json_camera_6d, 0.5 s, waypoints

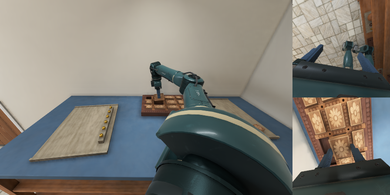R 93 -22 771, 15 86 49, -1 50 -87, 56. L -379 370 6, -1 87 50, 54 -41 73, 110. Base. Head -57 30. Camera 472, 0 -87 -50
{"right": {"position": [0.093, -0.022, 0.771], "rotation": [0.988, -0.127, -0.084, -0.009, 0.498, -0.867], "gripper": 0.056}, "left": {"position": [-0.379, 0.370, 0.006], "rotation": [-0.841, -0.277, 0.465, 0.541, -0.413, 0.732], "gripper": 0.110}, "base": [0.000, 0.000, 0.000], "head": [-0.999, 0.522]}

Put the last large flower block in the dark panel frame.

{"right": {"position": [0.092, -0.009, 0.778], "rotation": [0.976, -0.185, -0.115, -0.008, 0.496, -0.868], "gripper": 0.047}, "left": {"position": [-0.379, 0.370, 0.006], "rotation": [-0.841, -0.269, 0.469, 0.541, -0.419, 0.729], "gripper": 0.110}, "base": [-0.001, 0.000, 0.000], "head": [-0.996, 0.520]}
